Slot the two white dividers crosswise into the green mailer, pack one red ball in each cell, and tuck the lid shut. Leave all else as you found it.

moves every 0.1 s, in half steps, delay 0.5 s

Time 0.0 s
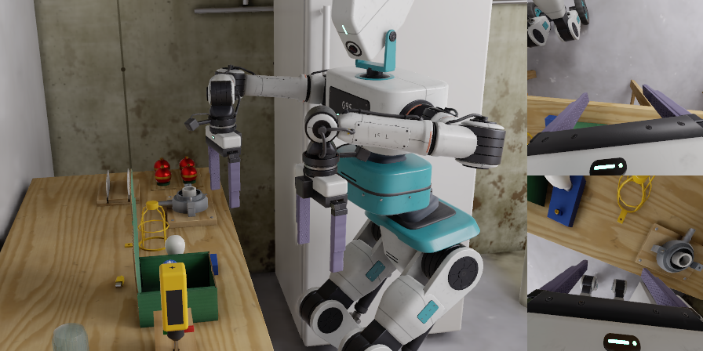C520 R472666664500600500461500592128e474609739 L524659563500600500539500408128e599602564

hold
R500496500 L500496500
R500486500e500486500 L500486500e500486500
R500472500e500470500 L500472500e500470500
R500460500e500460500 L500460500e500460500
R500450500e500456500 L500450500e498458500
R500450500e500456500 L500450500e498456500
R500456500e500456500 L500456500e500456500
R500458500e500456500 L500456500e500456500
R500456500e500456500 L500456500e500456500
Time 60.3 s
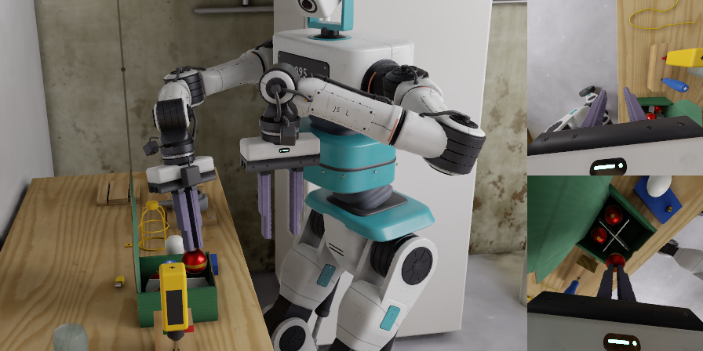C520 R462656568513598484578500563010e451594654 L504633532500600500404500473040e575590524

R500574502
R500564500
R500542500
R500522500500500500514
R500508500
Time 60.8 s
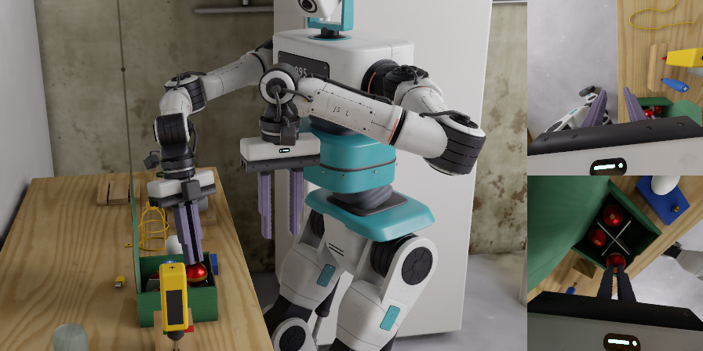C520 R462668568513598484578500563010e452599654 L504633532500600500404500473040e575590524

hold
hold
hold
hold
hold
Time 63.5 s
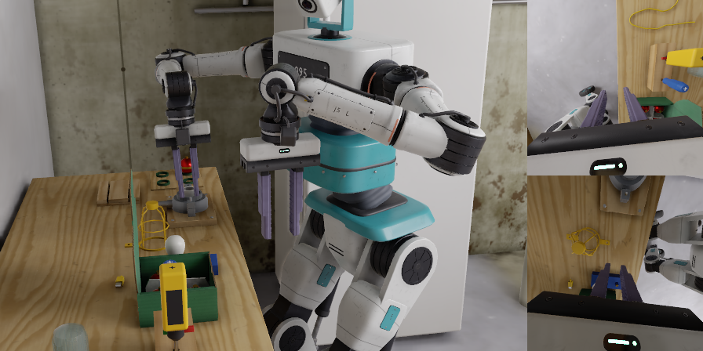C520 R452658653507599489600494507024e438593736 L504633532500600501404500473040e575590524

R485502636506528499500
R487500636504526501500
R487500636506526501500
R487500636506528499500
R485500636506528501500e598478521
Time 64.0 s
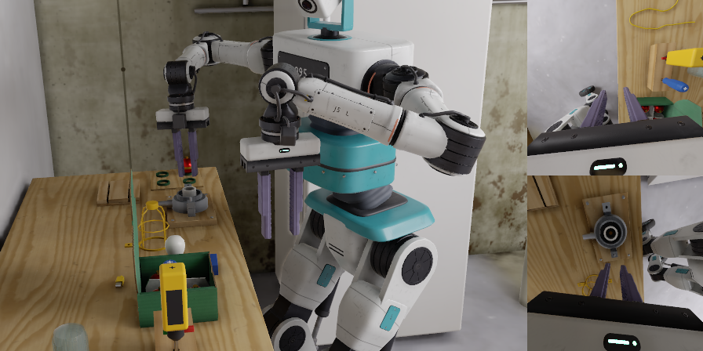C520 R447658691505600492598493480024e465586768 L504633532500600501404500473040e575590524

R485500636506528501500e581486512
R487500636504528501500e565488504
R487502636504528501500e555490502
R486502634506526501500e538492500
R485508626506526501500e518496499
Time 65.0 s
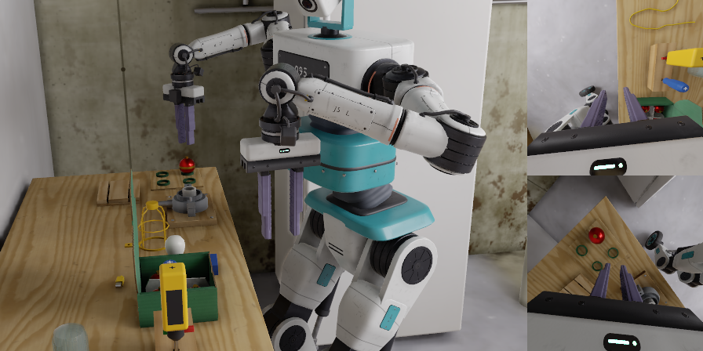C520 R439659765501600497575497433024e510575782 L504633532500600500404500473040e575590524

hold
hold
hold
hold
R500516498
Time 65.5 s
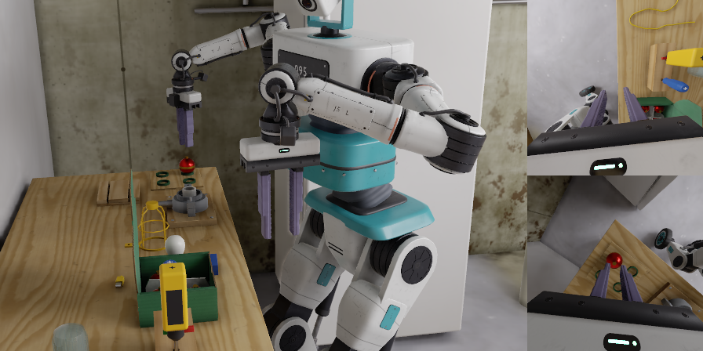C520 R437667781500600500562500422024e508577782 L504633532500600500404500473040e575589524

R500532498
R498540500
R498542500
R500530500
R500514500500500500485
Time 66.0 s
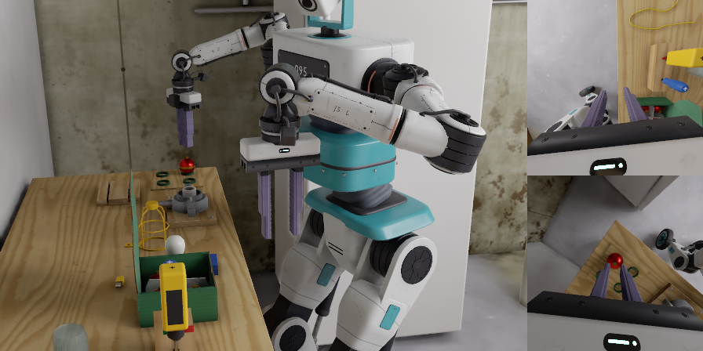C520 R437668781500600500563500422024e508577782 L504633532500600500404500473040e575589524

hold
R500498500
hold
hold
hold
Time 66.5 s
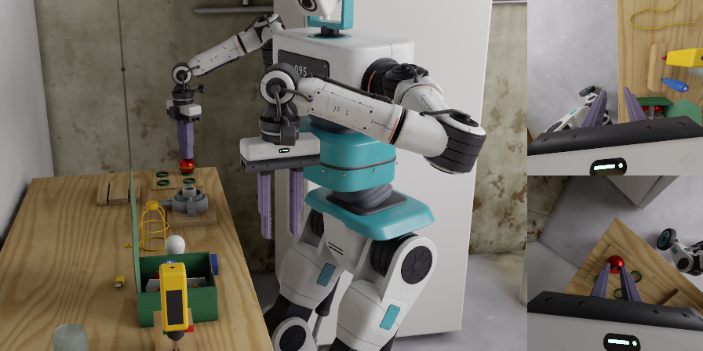C520 R436677781500600500563500422024e504578782 L504633532500600500404500473040e575589524

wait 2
R500486500e510504500
R500466500
R500434500
R500408498
R498404486500498500500e520488499
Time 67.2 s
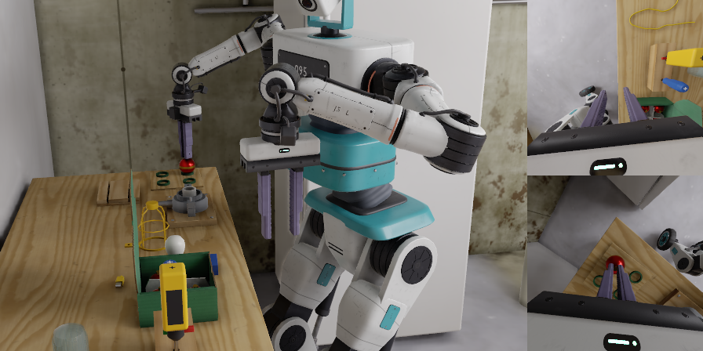C520 R436677781500600500563500422010e505578782 L504633532500600500404500473040e575589524

R495414470500494500500
R490434449500488500500
R486454425500484498500
R482476400500480498500
R480492382498476498500e449512500
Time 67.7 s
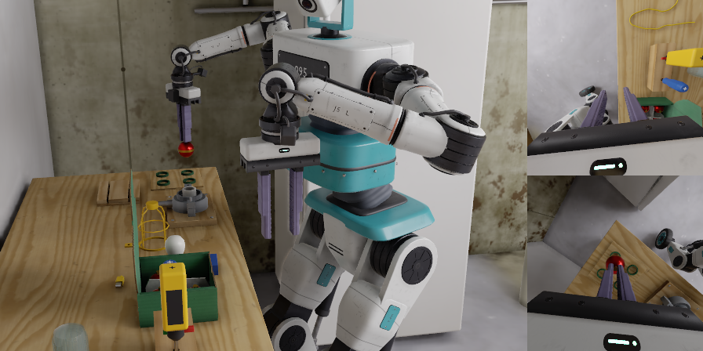C520 R436657779500600500563500422010e510575782 L504633532500600500404500473040e575590524

R478498374498472500500e439518497
R478500372500472500500e426518493
R478500372500472500500
R478500372498472498500
R478502372498472498500
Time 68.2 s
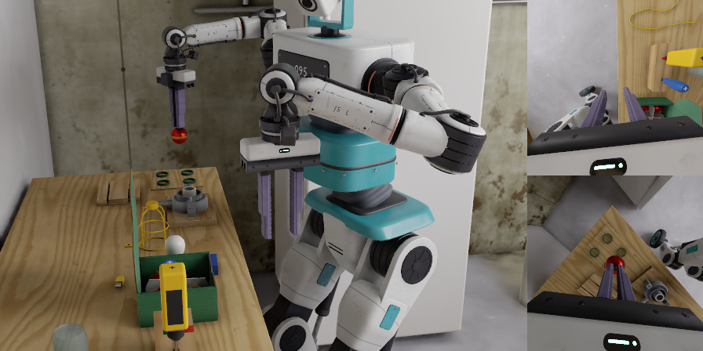C520 R432646756500600500575500434010e503575781 L504633532500600500404500473040e575589524

R476502372498474500500
R478500372498474500500
R480500372498472500500
R484500373498472500500e403530420
R495500373500472500500e412522412
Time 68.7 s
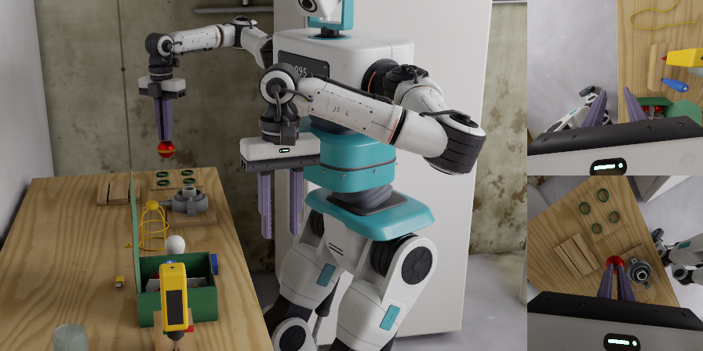C520 R427646721501600501590500457010e478581775 L504633532500600500404500473040e575590524

R507500373500472502500
R519500376498472500500
R530500378498472500500
R538500379498472500500
R544500378498474500500
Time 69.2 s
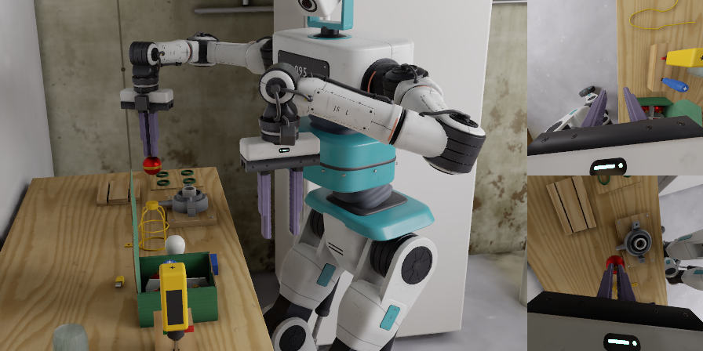C520 R423646685501600501598500482010e450589754 L504633532500600500404500473040e575590524

R546498378498474500500
R548498379498472500500
R550500379498472500500e488482382
R548500379498472500500e498470381
R548500379498472500500e510478379
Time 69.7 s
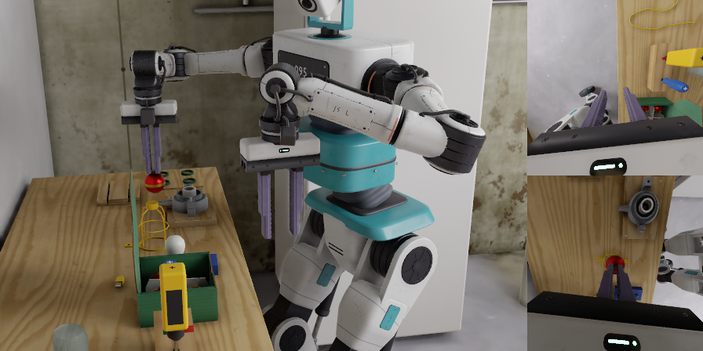C520 R432646651500600501600500508010e435594724 L504633532500600500404500473040e575590524

R548500379498472500500e522492379
R546502380498472500500e533498384
R543512388498472500500e539500397
R537524401498474500500
R527538425498476500500
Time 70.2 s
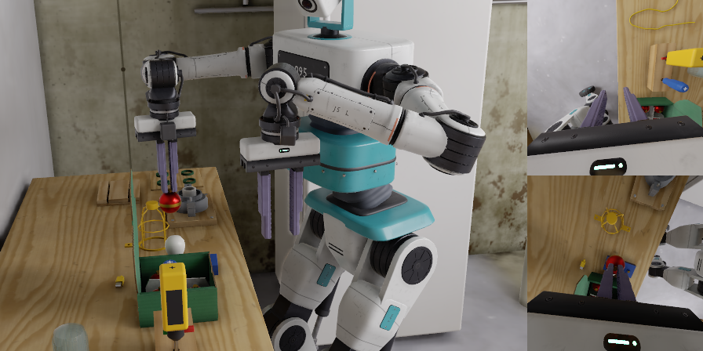C520 R446646618500600501594500534010e433590690 L504633532500600500404500473040e575590524

R518546449496478501500
R510534472496486501500
R502516490498494498500
hold
hold
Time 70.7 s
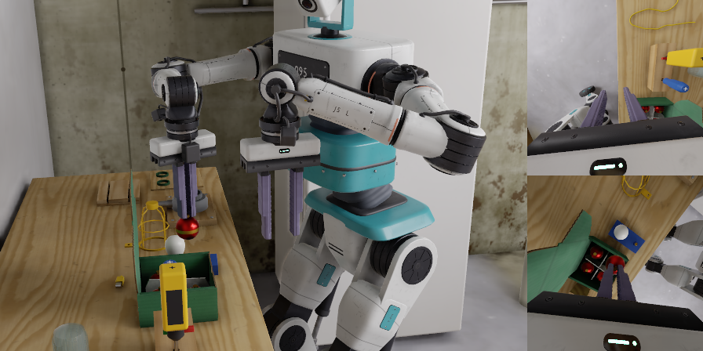C520 R458651590500600501582499557010e444591662 L504633532500600500404500473040e575590524

hold
R500516502
R500534502
R498556502
R498572502
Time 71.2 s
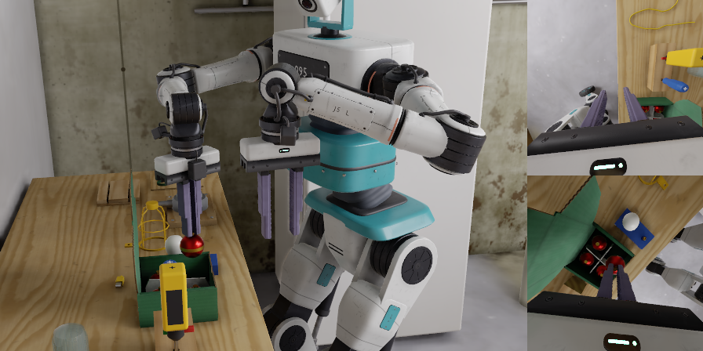C520 R459656586500600500578500563010e446593660 L504633532500600500404500473040e575590524

R500574500
R500564500
R500542500
R500522500500500502515
R500508500
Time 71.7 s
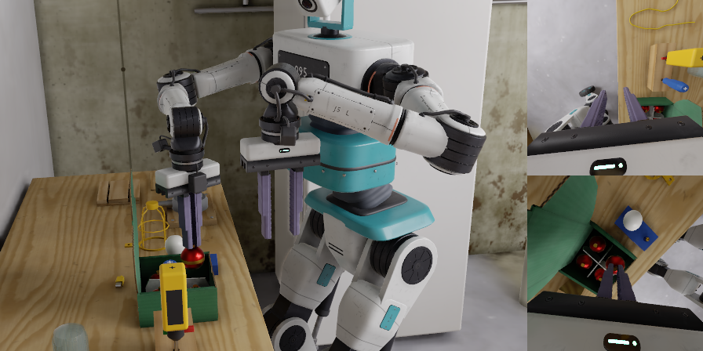C520 R459668586501600500578500562010e447599661 L504633532500600500404500473040e575590524

R500502500500500500500
hold
hold
hold
hold
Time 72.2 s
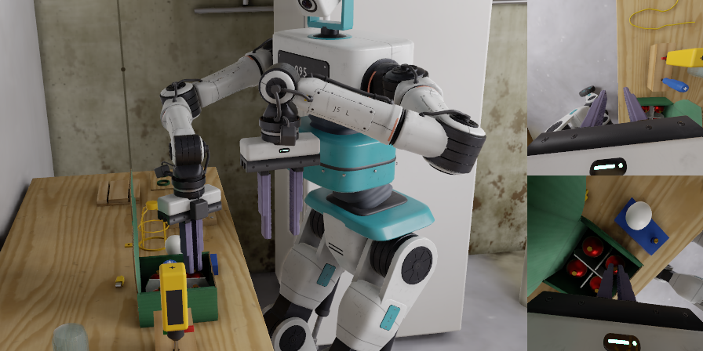C520 R459678586500600500578500562010e448604660 L504633532500600500404500473040e575590524

hold
R500476500 L470498505e471492498
R498448500 L437496512500502500500e439486501
R493418505498504498500 L404492519500506500500
R485398510496508499515 L380490523500506500500
R477392520491512497500 L370490524498506500500
R464390526489518496500 L366488525498506502500
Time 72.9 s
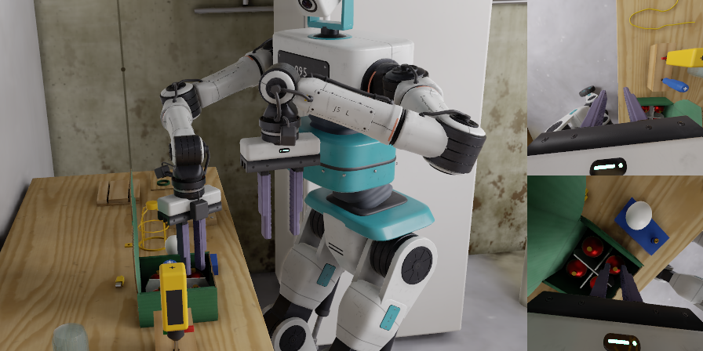C520 R459676586500600500578500562025e448603660 L502633533500600501404500473040e572589524

R453396536487522494500e465468562 L366488525498506502500e387438552
R444406543483526495500 L368490522498506502500
R435426553483528493500 L377496519499506504500
R430450555483528493500 L392512521498506502500
R426486556483528493500 L419526513498504502500
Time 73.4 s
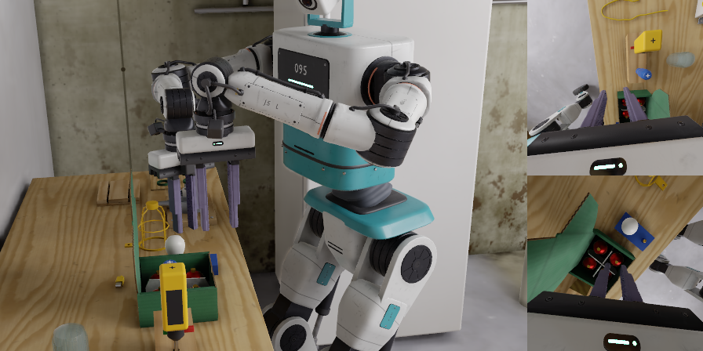C520 R453649590502600494584502555039e441590668 L470630538501600501402501478040e540586530

R430514555484528490500 L447530508498504502500
R444538543486524490500 L474522500
R460552530487520492500
R478536516493512497500 L500502498
R493512505498504500500
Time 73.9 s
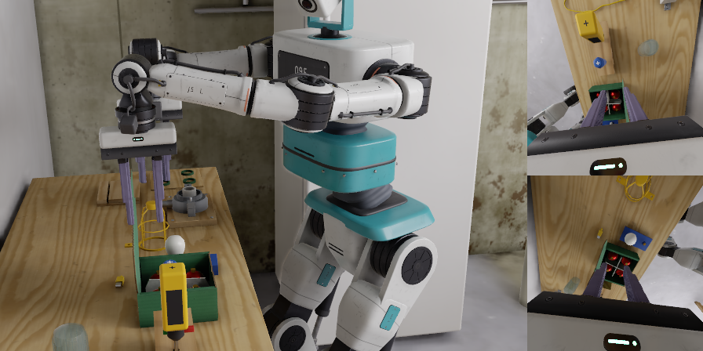C520 R435632604504597476595504530040e433588693 L439632544501600501401501483040e512578551

hold
hold
R503516491 L502518500
R506534485 L504536497
R505554479 L503552495
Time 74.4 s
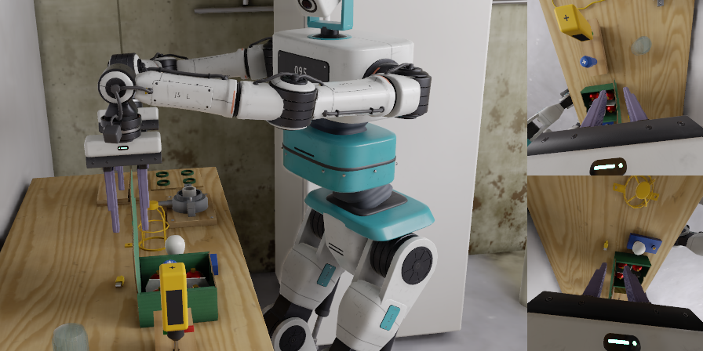C520 R425640611505594466599500515040e432595706 L436635544500600500401500484040e509579554

R504566475 L502556500
R504568475 L500540500
R503560479 L500516500
R502538486 L500504500
R501516494500500500460 L500500500500500500460
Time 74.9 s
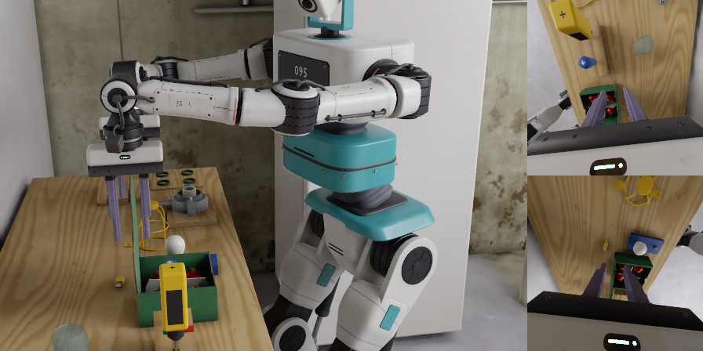C520 R426647608505594466599500515040e433598704 L437642544500600500401500484040e511583552

hold
R500498500
L500498500
hold
hold
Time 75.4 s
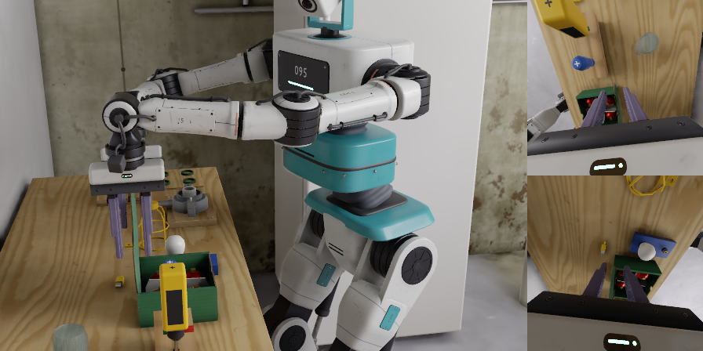C520 R427660604505594467599500516040e434604700 L437647543500600500401500484040e511586552

hold
hold
hold
hold
hold
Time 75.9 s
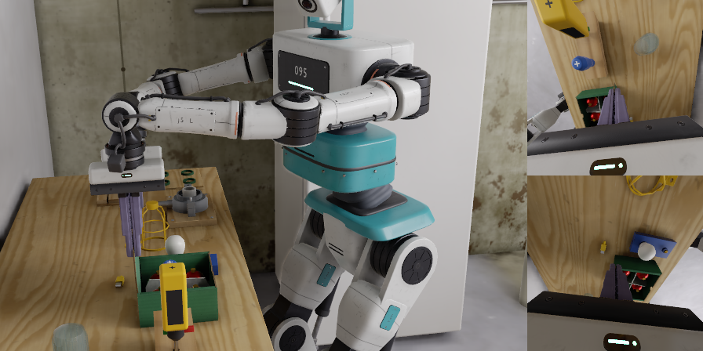C520 R427660604505594467599500516002e434604700 L437647543500600500401500484002e511586552

L502498500
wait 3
R504502501500512500500 L506502501500488500500
R512502500500526500500 L511502504500474500500e514498484
R522502499500542500500 L517502505500458500500e519498479
R528502496500556500500 L522500509500442500500e522500474
R531502491500566500500 L524502514500432500500
R535502489500572500500 L525502518502426500500
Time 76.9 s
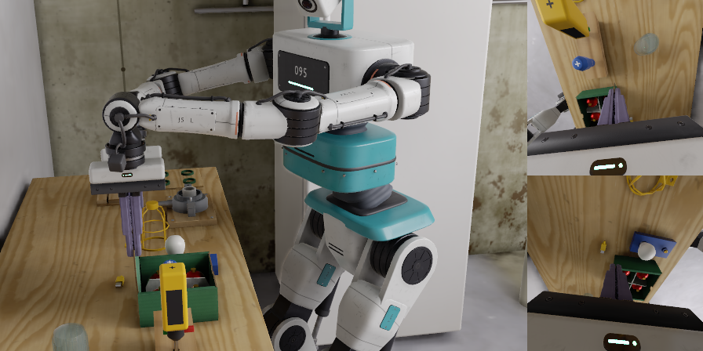C520 R427660604504594466599500512002e434604701 L437647544500600500402500481002e512586551

R536502482498574502500 L526502522502424502500
R533504479497576505500 L524502527501424506500
R530506473495576507500 L522504527503424508500
R528506471495574509500 L521506529505424509500
R524508470493570509500 L517506530506428511500e529510479
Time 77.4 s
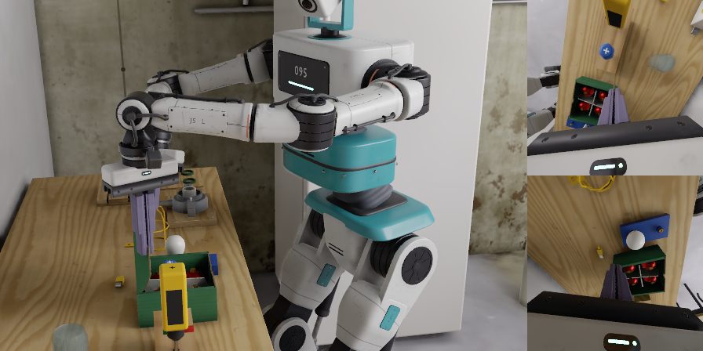C520 R435660603485594469591501458002e434605698 L443647546499600500427499432002e519587544

R520510473492564511500e534496418 L514506528506434513500e529508479
R517510477490552516500e525474429 L516510524507446517500e537514478
R513514482491540520500e523468440 L517512518505460521500
R513518490492522526500e521470450 L520518511502478526500
R512522498493506531500e520470456 L523522505497492533500
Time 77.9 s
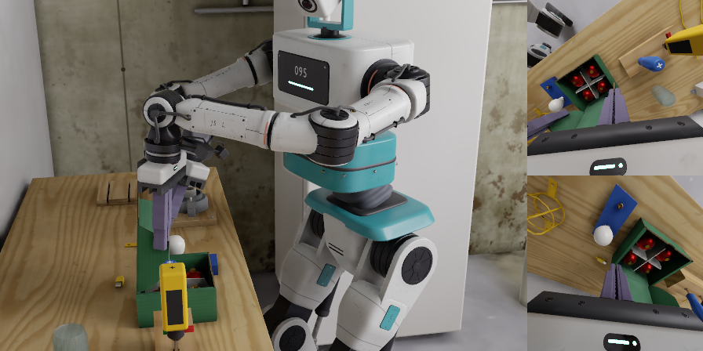C520 R442661596460590484541502409002e441609676 L449648554490599498489497401002e528590537

R512524502497498533500e522478460 L527526502495500533500
R509522503499496531500e525488464 L524524500494504529500
R507516503499496520500e518492475 L516516502495506519500
R503510504500498510500e512494484 L509508503497504509516
Re505496493
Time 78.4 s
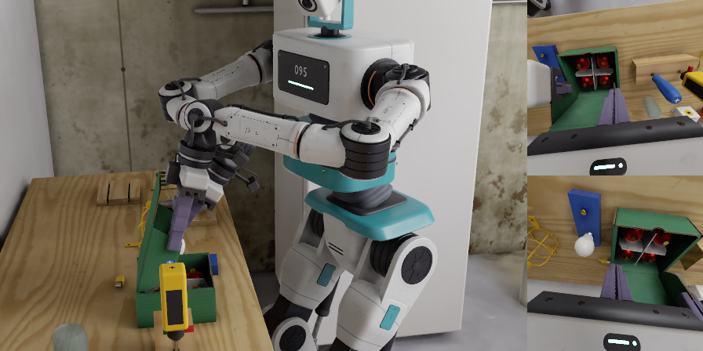C520 R446665592436577491511498401002e448601660 L454652559466594494521502402002e544596529

hold
hold
hold
R500502500
L502498500500500500500
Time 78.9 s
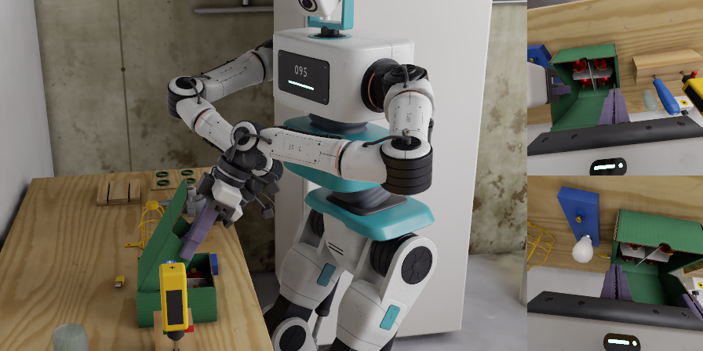C520 R447668593424564488514499401002e452599654 L458656559450586492517501402002e556599526

L510482500
L523462503500502498500
L534436509495514493500
L541418514488532488500
L533410519481554479500
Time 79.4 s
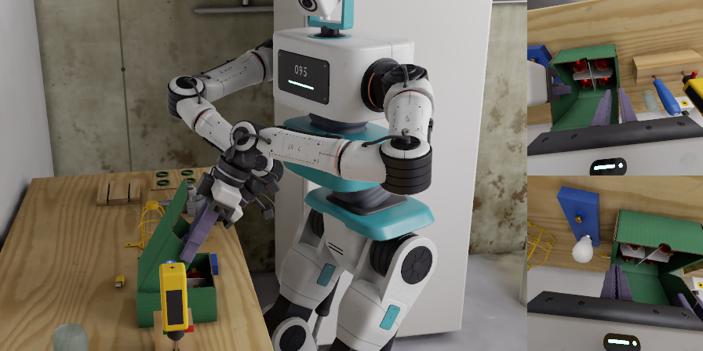C520 R447668593424564488514499401002e452599654 L458656559451587492517501402018e556599526

L520412523475572469536
L496420529473584468500
L475434532475588467500
L452458532481590469500
L434482528485590470500e388466562
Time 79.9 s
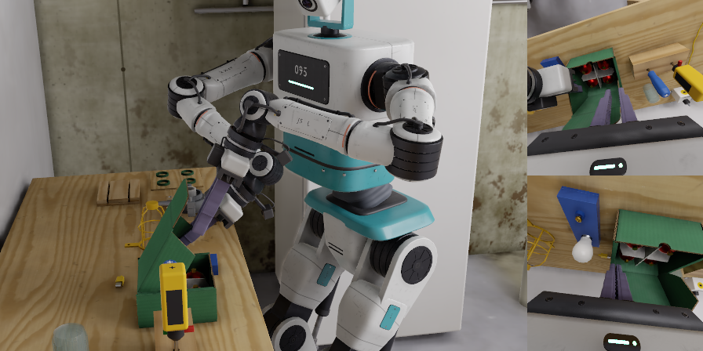C520 R447668593424564488514499401002e452599654 L467638562457590495493492401018e557590525

L422504522488588472500e392476573
L420518518492582475500e399486582
L443520511496556484500
L470514503497528494500
L490508498498512498500
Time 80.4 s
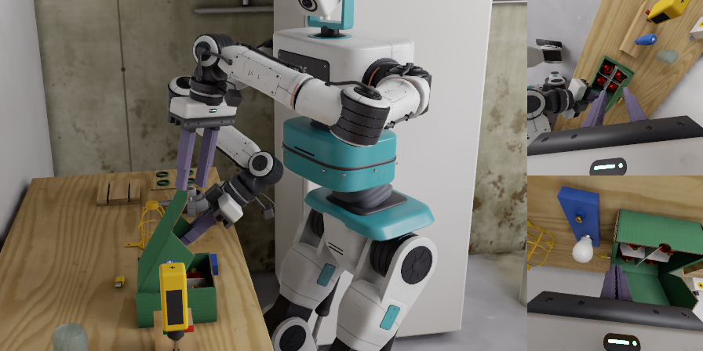C520 R447668593424564489514499401002e452599654 L458623570486599501419489442054e531578535

hold
L498502498
hold
L500502498
L508506501500502502500
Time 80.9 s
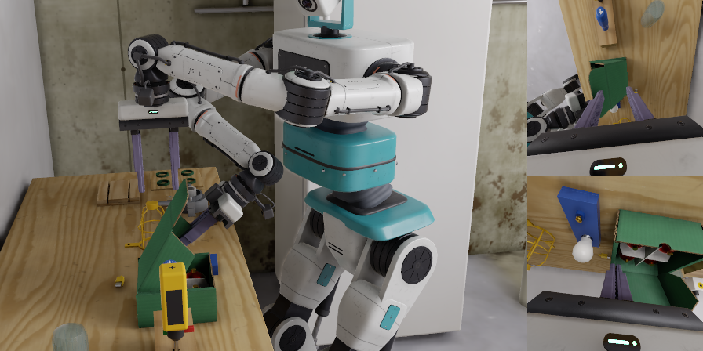C520 R447668593424564489514499401002e452599654 L445626573501600500401501484054e514576549

L518512501500504500500
L527520502500504500500
L533528503
L533536503
R498502500500500498500 L529542504
L518548501
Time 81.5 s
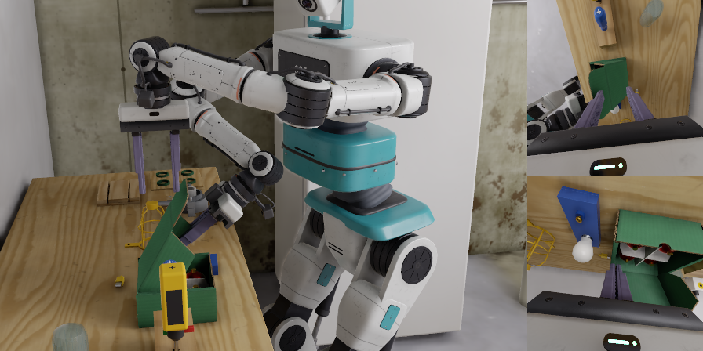C520 R447668593424564489514499401002e452599654 L447628573500600500401500486054e516577547

L508552501
L498552500
R500502500 L488550498500500500488
L482544499
L477538497
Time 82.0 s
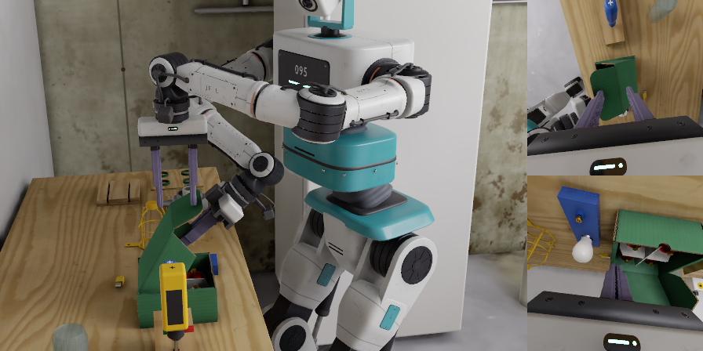C520 R447669593424564488515500401002e452599654 L455637574500600500401500487054e521583541

L482526499
R500502500500500498514 L490520500e491502507
L494516499e496496503
Le500500500
hold
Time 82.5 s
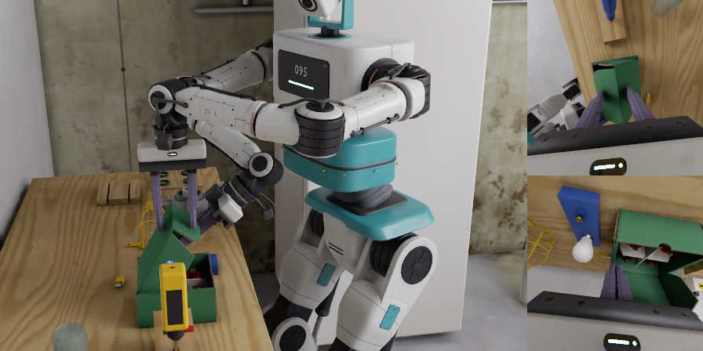C520 R447669593424564489514500401002e452599654 L452648573500600500401500487043e520589543

hold
hold
R502498500
R516492502e505484491
R531486505e509468482
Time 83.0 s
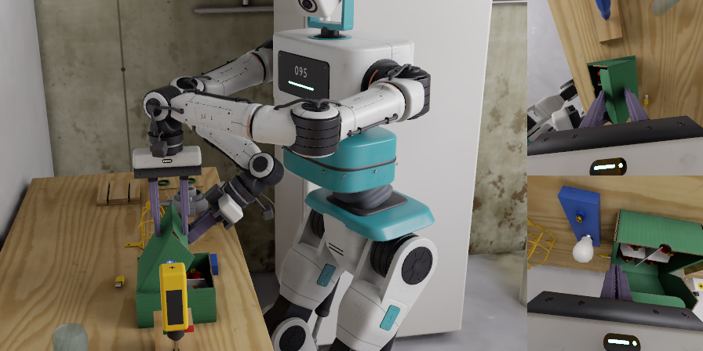C520 R447669593424564489514500401016e452599654 L450650573500600500401500487042e519588543

R547478513500500498500e511474482
R553474526499500496524e505478491 L500506500
R538478551500498490500e484462513 L504510499499500508500
R516482576503496481500e456448545 L510516500498500516500
R500476589508488472500 L516524500496500525500
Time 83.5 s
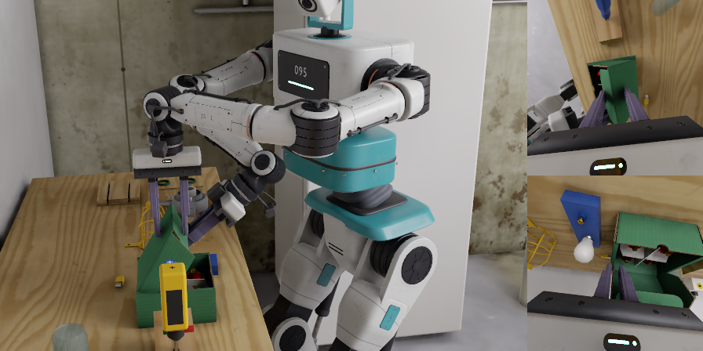C520 R451667594424564488515499401016e453596652 L450650573500600500401500487042e519588543

R495468586507482469500 L520530501495500531500
R497474559505486477500 L522532501495500535500
R498484529504492487500 L522534501497500535500
R500494510503498493500 L520536501497502535500
L518536501497502533500
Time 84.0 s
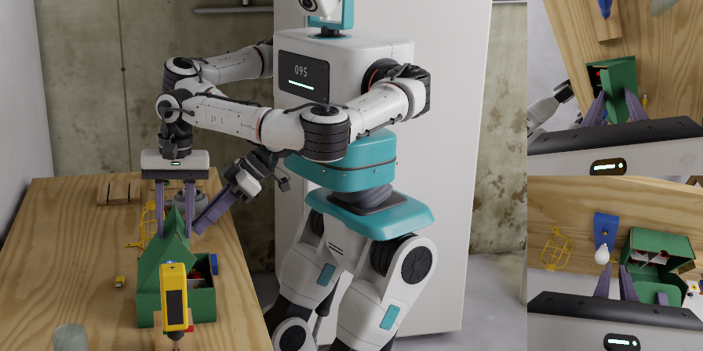C520 R459660610435574486520499402039e445585661 L453653574488599498402488487042e526590538

L514536502497500531500
L512532502498500527500
L510522502499500508500
L508514501500500490512
L506506501504500471500
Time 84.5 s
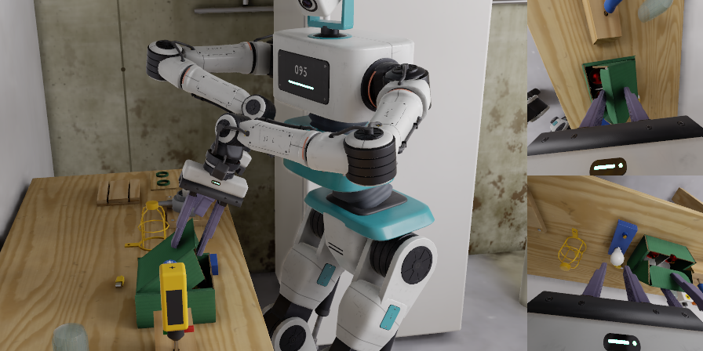C520 R458656618445582483527498404040e438581674 L458661574455589494412455489043e546599529

L508502501506500459500
L510498500505500453500
L510498500505500453500
L508504501504500459500
L508516501503500465500
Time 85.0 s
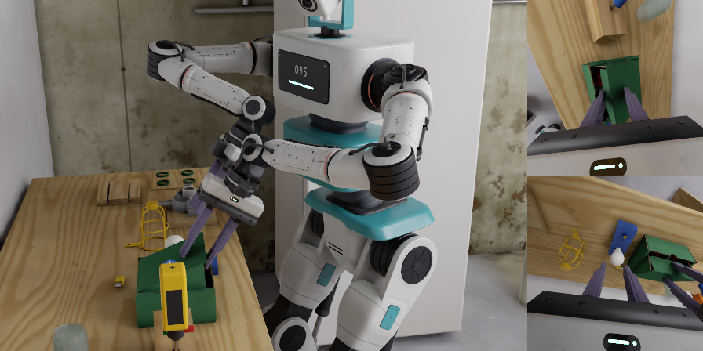C520 R458656618445582484527499404040e438581674 L461666575453588494412453489043e548601529

L508524501503500469500
L506524501504500471500
L504522501503500479500
L502520502500500488500
L502518500501500492500
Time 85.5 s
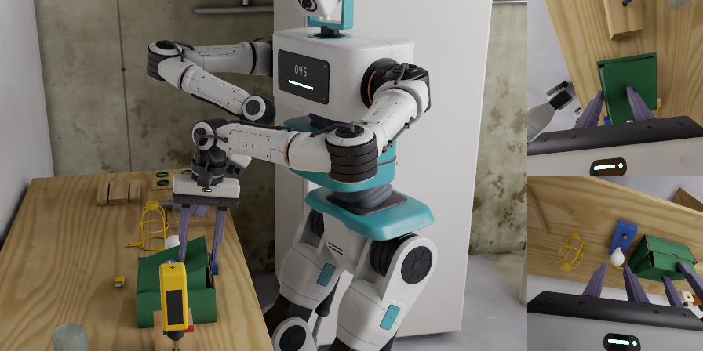C520 R458656618445582484527499404040e438581674 L463667575492600499401492487055e532597535

L502516500
hold
hold
hold
L500490498
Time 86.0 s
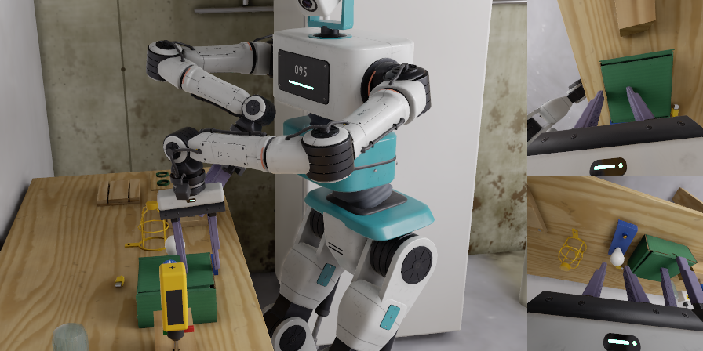C520 R458656618445582484527499404040e438581674 L464672575510599502401510487055e525599540

L501470496
L500442486e504462489
L502422473e506454487
L505408457
L506406448
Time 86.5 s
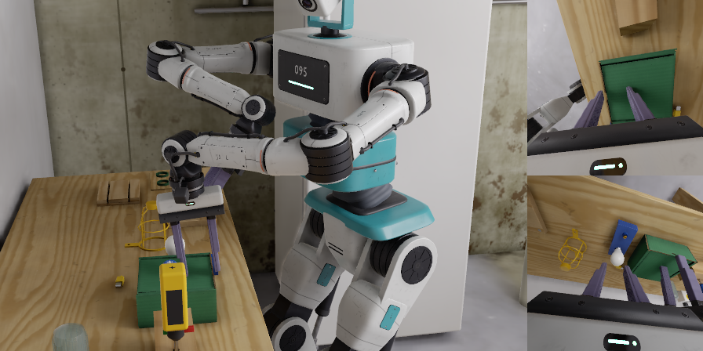C520 R458656618445582484527499404040e438581674 L465672575510599502401510487055e525599540

L503426457
L502454473
L502480488
hold
L500500500
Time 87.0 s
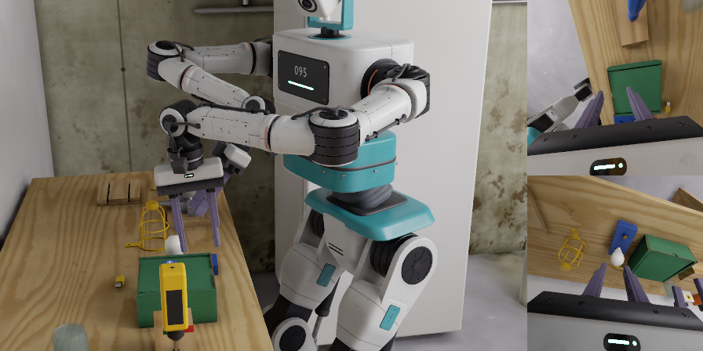C520 R458656618445582484527499404040e438581674 L466651566510599502401510487055e528588536

hold
hold
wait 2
L498502500
hold
hold
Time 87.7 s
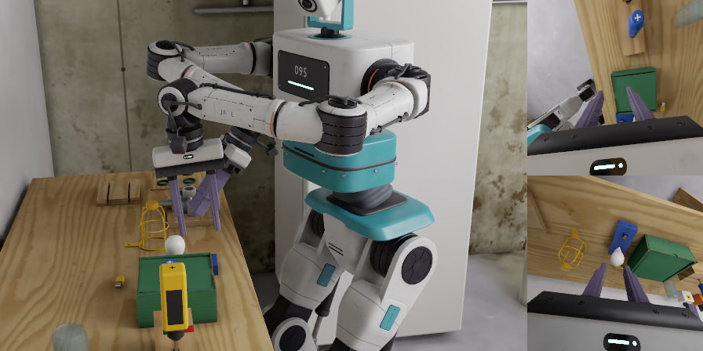C520 R458656618445582484527499404040e438581674 L466644563510599502401510487055e529585536

hold
hold
hold
hold
hold
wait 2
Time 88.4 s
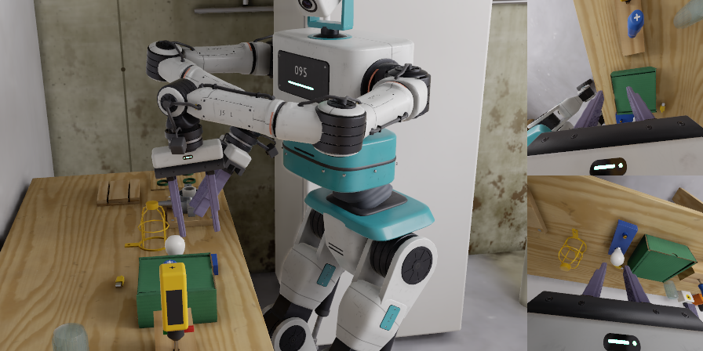C520 R458656618445582484527499404040e438581674 L466645563510599502401510487055e529585536

hold
hold
hold
hold
